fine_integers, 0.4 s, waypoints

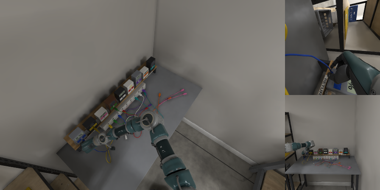R 636 -387 119, 61 -35 -71, 49 87 0, 6, tips 15 32 124, 15 62 126, 6 43 74, -10 40 66, -22 40 59. Base. Camera 225 -186 1119, 7 -55 -83, -99 -13 0
63601,-38719,11900,6062,22939,-2453,619,1517,3153,12449,1537,6205,12571,624,4339,7412,-970,4008,6569,-2173,3960,5927,0,0,0

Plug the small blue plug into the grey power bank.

63560,-38738,11933,6104,22950,-2450,0,1517,3653,12449,1637,5605,12571,661,4347,7438,-970,4012,6585,-2160,3960,5931,4,0,1
